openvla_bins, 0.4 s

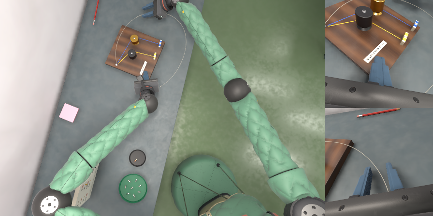R -90 -495 1120, -81 4 58, 1 -100 8, 30. L -83 -169 1080, -10 -72 69, 99 -13 1, 0. Camera 1097, -1 -8 -100

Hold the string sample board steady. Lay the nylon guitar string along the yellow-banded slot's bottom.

129 129 133 128 128 128 70 128 128 128 127 128 128 0
